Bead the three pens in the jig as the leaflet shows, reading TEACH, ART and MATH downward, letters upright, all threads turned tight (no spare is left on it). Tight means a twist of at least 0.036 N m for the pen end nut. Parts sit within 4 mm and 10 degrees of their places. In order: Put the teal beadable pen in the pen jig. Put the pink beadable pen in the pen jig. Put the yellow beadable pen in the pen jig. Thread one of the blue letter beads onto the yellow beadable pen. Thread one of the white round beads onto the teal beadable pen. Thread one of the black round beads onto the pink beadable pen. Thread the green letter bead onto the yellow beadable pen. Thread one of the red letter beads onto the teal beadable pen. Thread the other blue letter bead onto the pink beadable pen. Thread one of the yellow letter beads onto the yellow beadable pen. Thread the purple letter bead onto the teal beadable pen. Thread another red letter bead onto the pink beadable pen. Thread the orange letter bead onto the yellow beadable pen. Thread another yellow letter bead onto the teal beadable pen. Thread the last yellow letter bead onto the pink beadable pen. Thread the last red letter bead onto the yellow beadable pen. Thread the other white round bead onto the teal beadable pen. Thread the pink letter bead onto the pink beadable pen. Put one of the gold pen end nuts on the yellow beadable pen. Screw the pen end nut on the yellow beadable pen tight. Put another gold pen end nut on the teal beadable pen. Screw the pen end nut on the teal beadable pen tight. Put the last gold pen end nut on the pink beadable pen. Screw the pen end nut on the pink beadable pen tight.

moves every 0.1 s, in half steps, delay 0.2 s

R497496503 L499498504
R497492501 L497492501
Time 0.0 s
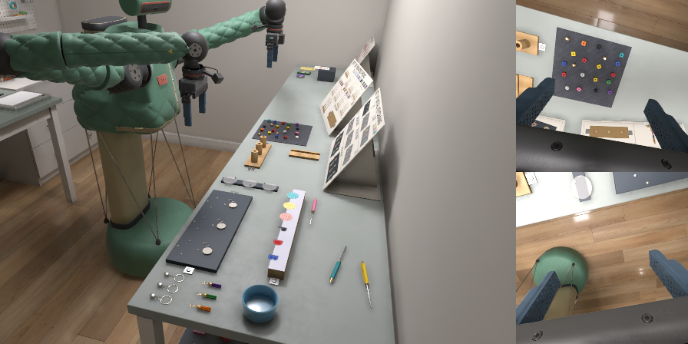C529 R456610530500600500477500403110e332560504 L521594658500600500523500597110e517559783

R497480501e511484498 L497480501e505486491
R497464503e511466498 L497464503e504470493
R497450503e511456498 L497450503e504462493
R497446503e511458498 L499446504e503462491
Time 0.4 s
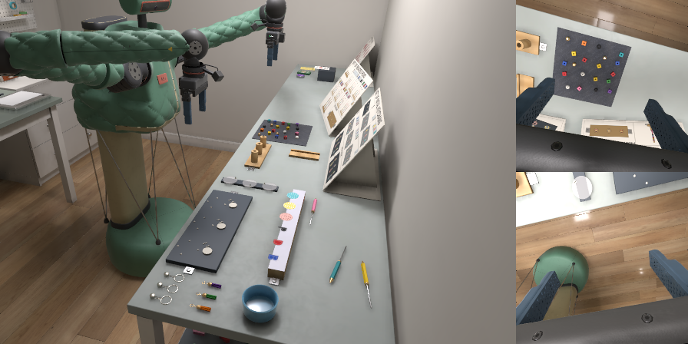C529 R456608530500600500477500403110e332559504 L521592658500600500523500597110e516558783

R497450501e511460498 L499452504e503464491
R497460501e512464496 L499462502e505468491
R497460501e512462496 L499460502e505466491
R497458503e512460496 L497458501e505464491
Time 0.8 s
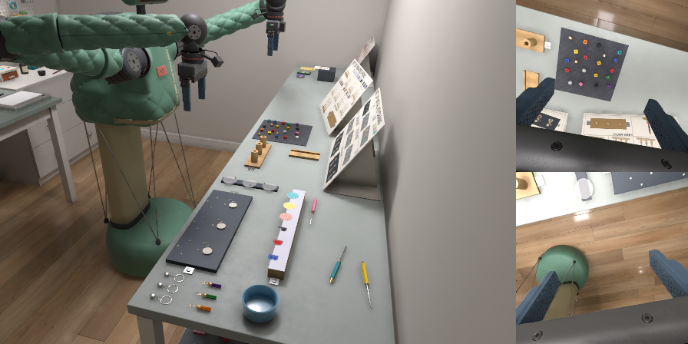C529 R456597530500600500477500403110e332549504 L520581659500600500523500597110e516548783

R497458503e512460496 L497460503e504464493
R497464503e512462496 L497466503e504466493
R497480503e512478496 L499480504e504482493
hold
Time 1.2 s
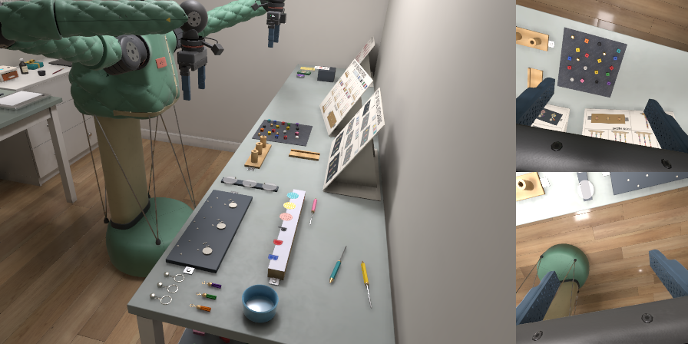C529 R456588530500600500477500403110e332538504 L520572658500600500523500597110e516538783

hold
hold
L497496503
hold
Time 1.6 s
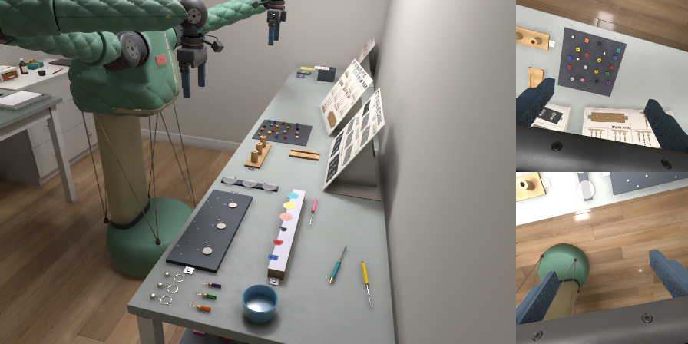C529 R456588530500600500477500403110e332538504 L521572658500600500523500597110e516537783

B500499500
B501496500
B501492500
B501489500
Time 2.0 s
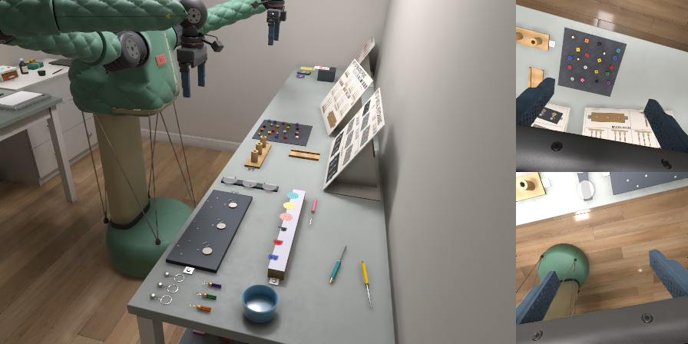C529 R456588530500600500477500403110e332538504 L520572658500600500523500597110e516537783

B502485500
B503481500
B503478500
B504475500
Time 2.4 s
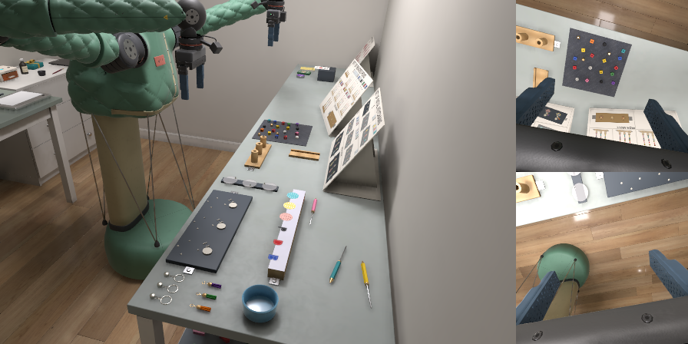C529 R455588524500600500477500403110e331538499 L520572652500600500523500597110e516537778

B504471500
B504468500
B505466500
B506463500
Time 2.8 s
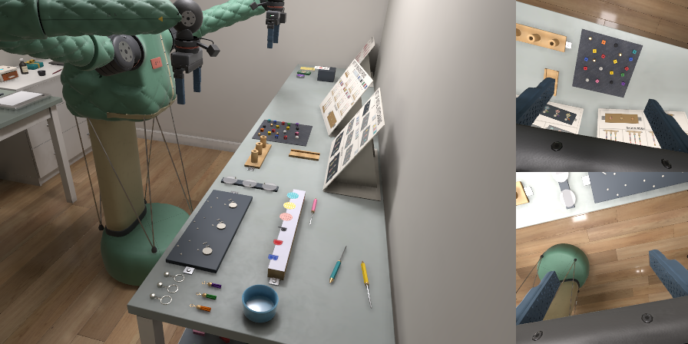C529 R454588512500600500477500403110e330538488 L519572641500600500523500597110e515537767

B506459499
B506457500
B506454500
B507452500
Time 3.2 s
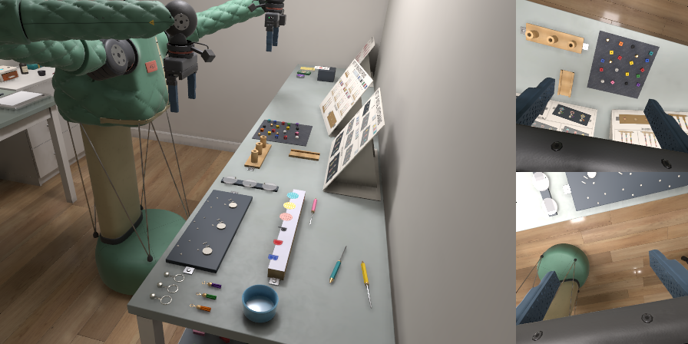C529 R453588495500600500477500403110e329538472 L517572624500600500523500597110e514537751

B507451499
B507450500
B507448500
B508446500
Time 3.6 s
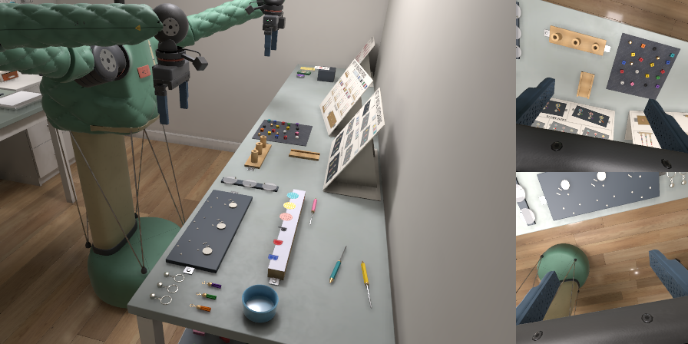C529 R450588474500600500477500403110e327538451 L515572602500600500523500597110e512537730

B508446500
B508446500
B508444499
B508444499
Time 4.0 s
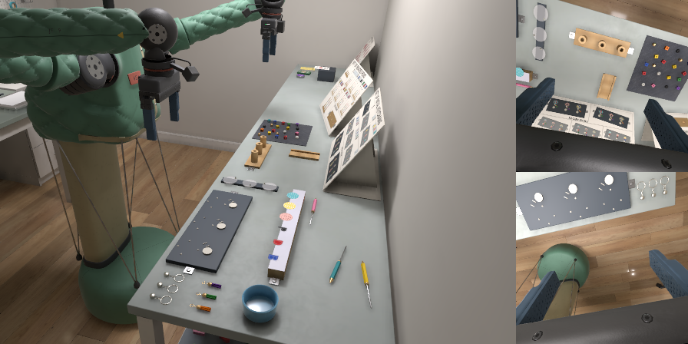C529 R448588451500600500477500403110e325538428 L513572579500600500523500597110e510537707

B508444500
B508444500
B508444500
B508447500
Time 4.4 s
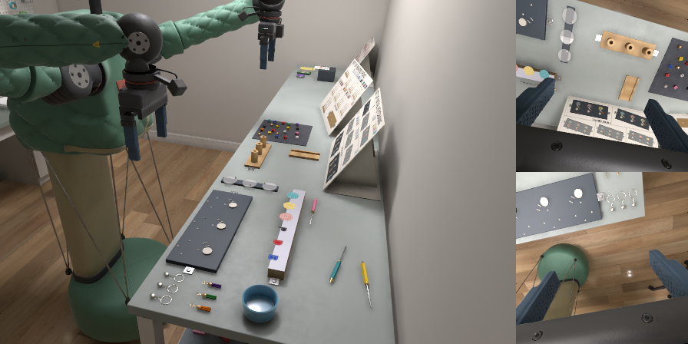C529 R446588423500600500477500403110e322538397 L511572551500600500523500597110e507537676

B507448500
B507447500
B507450500
B507452500
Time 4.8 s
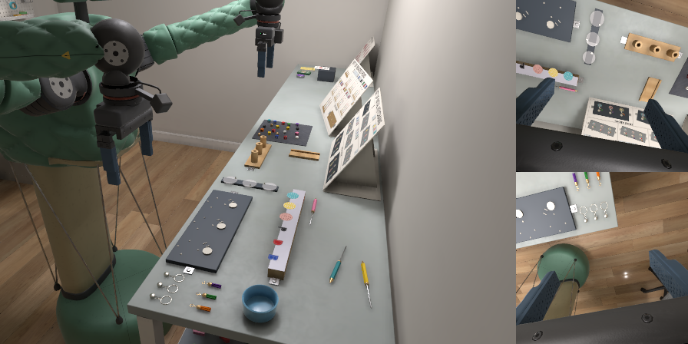C529 R443588400500600500477500403110e319538373 L509572528500600500523500597110e505537653

B507454499
B507456500
B506458500
B505460500
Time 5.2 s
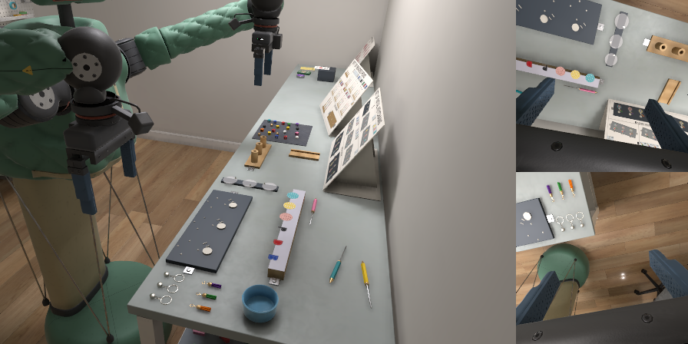C529 R441588379500600500477500403110e318537353 L507572507500600500523500597110e503537632

B505463500
B505466500
B505468500
B504471500
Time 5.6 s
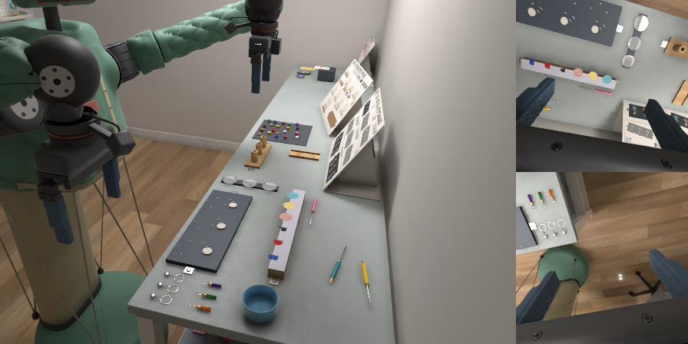C529 R440588362500600500477500403110e316537337 L505572491500600500523500597110e501537616

B504475500
B503479500
B502482500
B502485500
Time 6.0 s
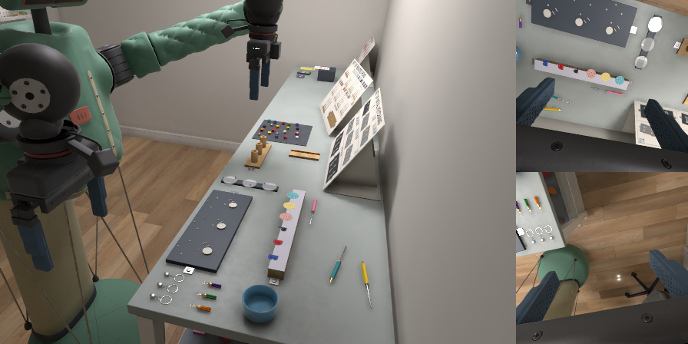C529 R439588351500600500477500403110e315537325 L504572479500600500523500597110e500537605

B502489500
B501493500
hold
hold
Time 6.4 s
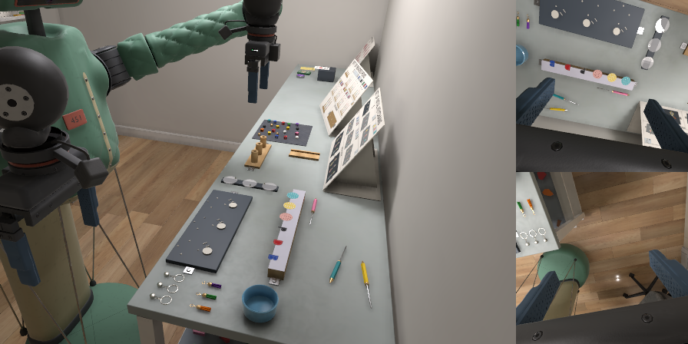C529 R438588346500600500477500403110e314537321 L503572475500600500523500597110e500537600

hold
hold
hold
L510516491500498500500
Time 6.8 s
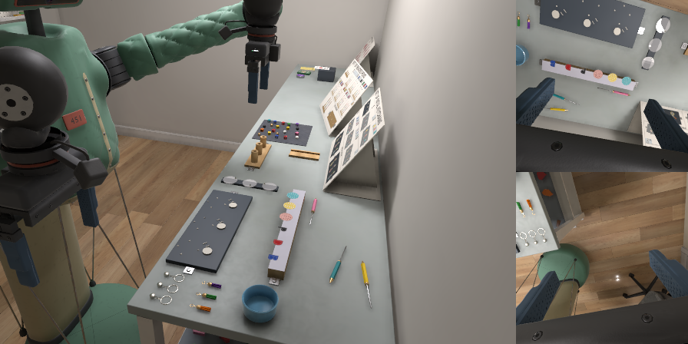C529 R438588346500600500477500403110e314537320 L504572475500600500523500597110e500537599

L523536482499496502460
L536556474501490504460
L544566469500482506460
L548572464501474509460e522536453
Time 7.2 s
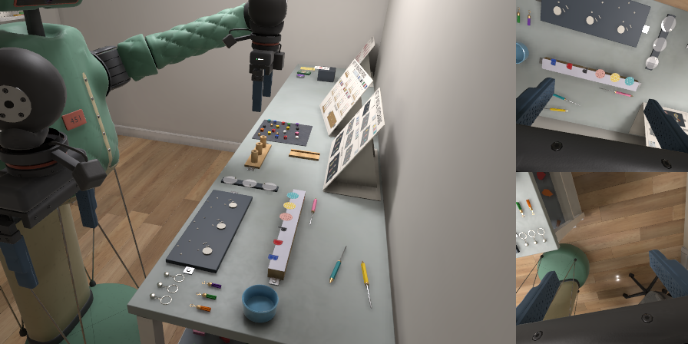C529 R438588346500600500477500403110e314538320 L508579470498600501519500598092e502541595

L548576459500466513460
L548576459499460515475
L546576459499456516500
L548574459496450518500
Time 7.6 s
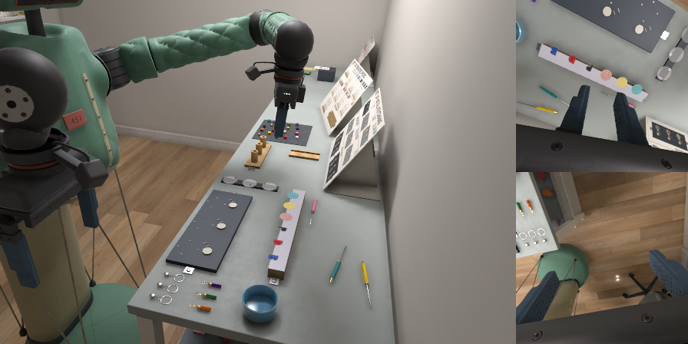C529 R439588346500600500477500403110e314538320 L518594463490599500499500600026e506547589

L549576455494446519500e517558462
L551576456492446518500e515556461
L549574455490444518500
L550574454488446517500
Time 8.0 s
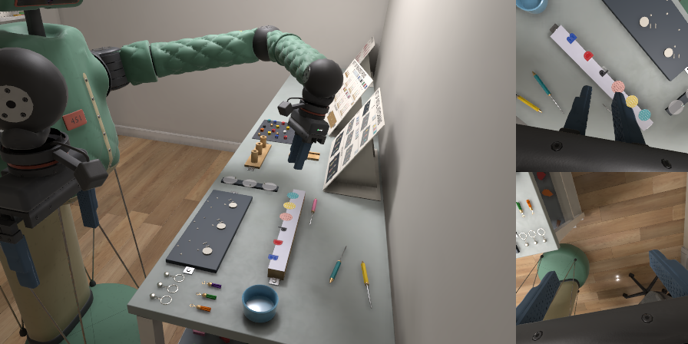C529 R438588346500600500477500403110e314538320 L529611453477597491462500593026e509558582

L552574454487448514500
L552574454485452512500
L551572456486456510500
L553576457487460508500e506558464
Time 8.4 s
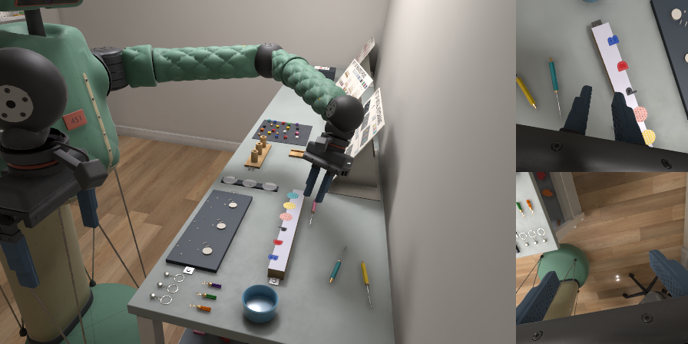C529 R438588346500600500477500403110e314538320 L540628442472592473429499571026e512571577

L552574459487468506500
L547574461490476503500
L541572466494484500500
L526558479496492499500
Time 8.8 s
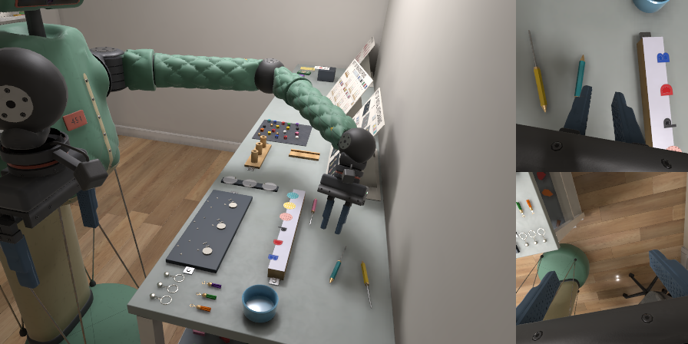C529 R438588346500600500477500403110e314538320 L552645432475588458413499549026e513583572

L511538493
L502518501
L499502502
hold
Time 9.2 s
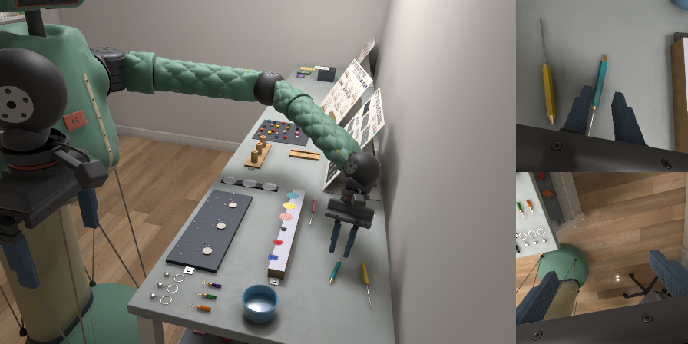C529 R439588346500600500477500403110e314538320 L557658428478587456410500544026e513592565

hold
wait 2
L497494503
L496492505
hold
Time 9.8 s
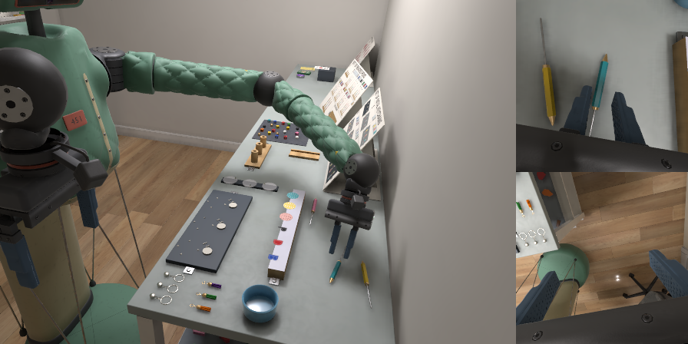C529 R438588346500600500477500403110e314538320 L557658428478587455410500544026e513592565

hold
hold
L501516498
L503532497499498502500
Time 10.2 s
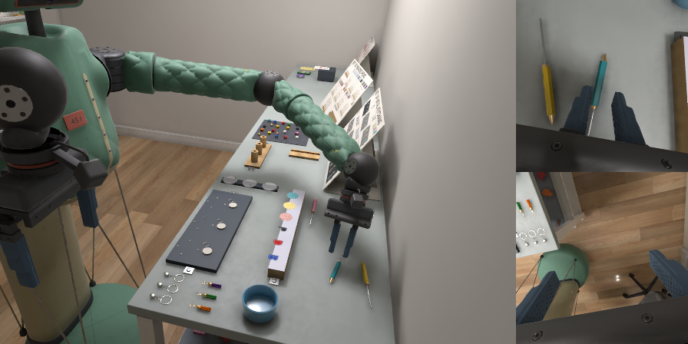C529 R438588346500600500477500403110e314538320 L557657428478587455410500544026e513592566

L501540498
L498536499
L497520501
L499502504499500497480
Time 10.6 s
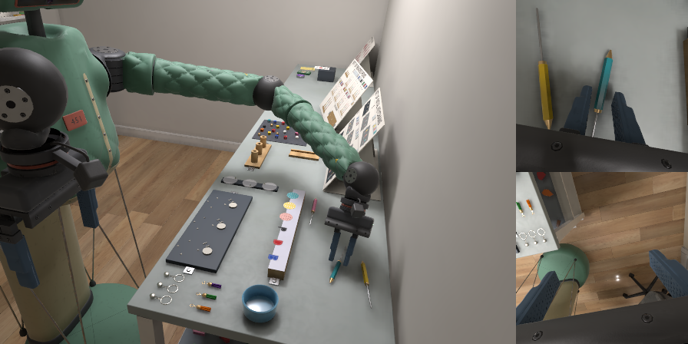C529 R438588346500600500477500403110e314538320 L558665427477586455410499544026e512596564

hold
L497496503500500500500
L497498501
hold
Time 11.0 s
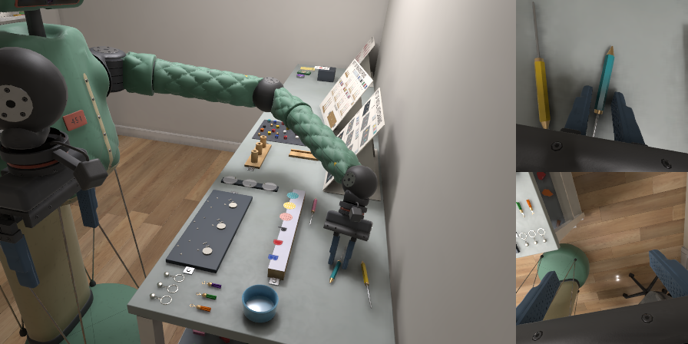C529 R438588346500600500477500403110e314538320 L557666428478586455410500544011e512597564

hold
L499494502
L499476502
L498452506500498500500
L494432523505492498500e502456511
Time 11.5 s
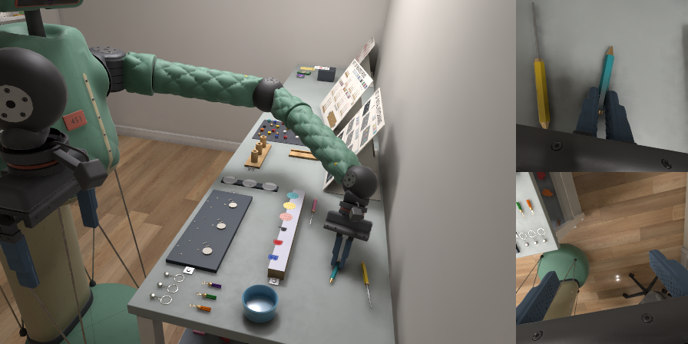C529 R438588346500600500477500403110e314538320 L558666427478586455410500544010e512597564

L489426545510484495500e504434531
L484434573517474493500e502424551
L477448593521468494500
L478454602523466495500
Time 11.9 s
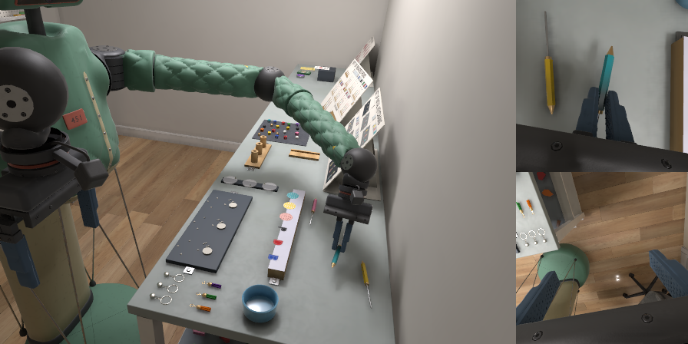C529 R438588346500600500477500403110e314539320 L556653434484589458406500535010e512582574

L473470609527462496500
L472472613530458498500
L472476613534456501500
L471478617535452503500e485440533
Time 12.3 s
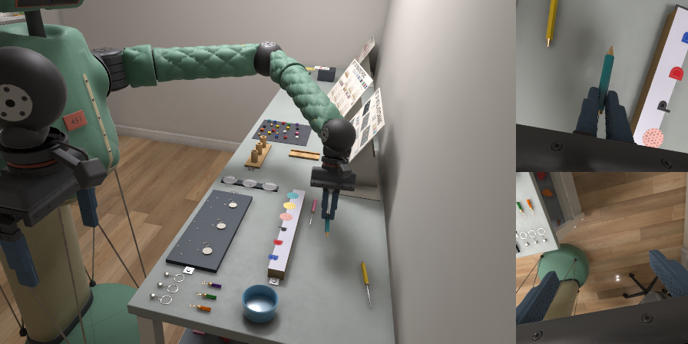C529 R438588346500600500477500403110e314538320 L551644456498596472400500508010e509566591

L469480616536450506500e484446528
L466480619537448510500e483450524
L464484619535446514500
L464484617534446518500
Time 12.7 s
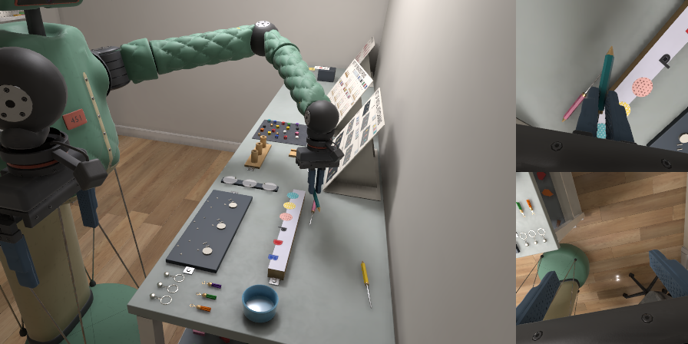C529 R438588346500600500477500403110e314538320 L545640481501600497404500472010e504553600

L461486615535446522500
L459486615531446526500e485488531
L457486612529446527500
L458486610526446530500
